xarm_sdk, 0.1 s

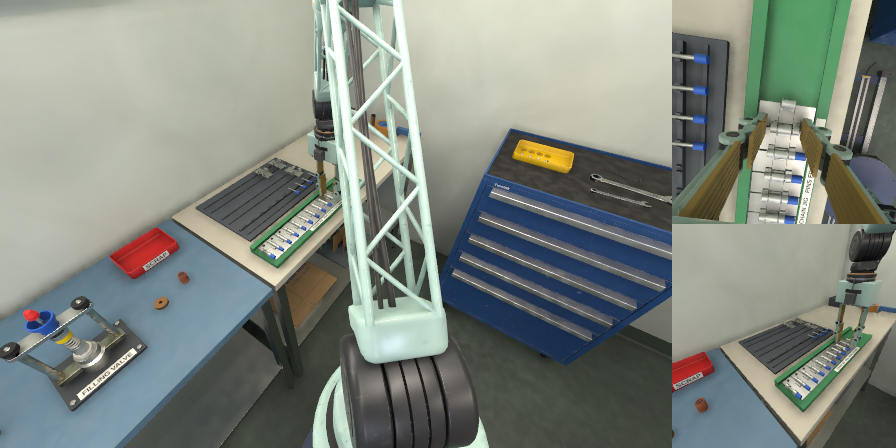R 556 -554 46, 0 -1 -100, -100 -1 0, 51. Camera 28 143 726, 42 -58 -70, -81 -58 0
arm.set_servo_cartesian([555.9, -553.8, 45.6, -180.0, -0.4, -89.5])
arm.set_gripper_position(245)

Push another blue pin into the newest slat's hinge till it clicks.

arm.set_servo_cartesian([557.0, -553.1, 60.9, -179.6, -0.1, -91.0])
